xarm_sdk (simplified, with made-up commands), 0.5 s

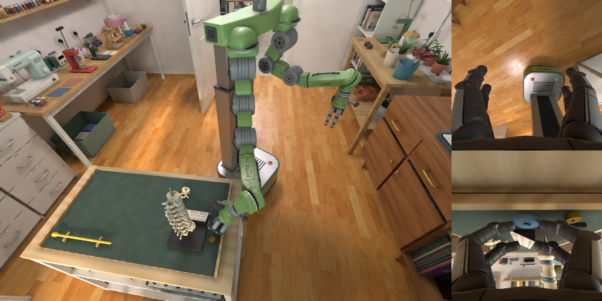R 287 -706 38, -55 -34 -77, 53 -85 0, 34, tips 18 -24 131, 18 26 131, -18 20 129, -18 -20 129. L 469 194 94, 0 0 -100, 0 -100 0, 126, tips 18 74 147, 18 -74 147, -18 -74 147, -18 74 147. Base. Camera 612 -943 877, -46 51 -72, 78 63 -6
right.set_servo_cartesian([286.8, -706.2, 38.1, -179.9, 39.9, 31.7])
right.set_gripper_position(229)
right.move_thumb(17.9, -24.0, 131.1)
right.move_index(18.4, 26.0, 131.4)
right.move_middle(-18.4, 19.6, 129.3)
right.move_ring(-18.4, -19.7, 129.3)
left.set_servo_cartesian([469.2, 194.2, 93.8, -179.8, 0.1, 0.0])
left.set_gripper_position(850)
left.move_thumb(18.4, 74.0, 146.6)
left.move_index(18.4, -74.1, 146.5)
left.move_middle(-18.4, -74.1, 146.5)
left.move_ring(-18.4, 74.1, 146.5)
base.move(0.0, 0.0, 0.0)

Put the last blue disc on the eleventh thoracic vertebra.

right.set_servo_cartesian([294.7, -715.1, 147.3, -179.8, 40.1, 58.6])
right.set_gripper_position(130)
right.move_thumb(18.0, -20.9, 130.0)
right.move_index(18.4, 19.9, 129.6)
right.move_middle(-18.4, 19.4, 129.2)
right.move_ring(-18.4, -19.4, 129.2)
left.set_servo_cartesian([468.6, 195.1, 93.9, -179.9, 0.0, 0.0])
base.move(-0.1, -0.3, 0.0)
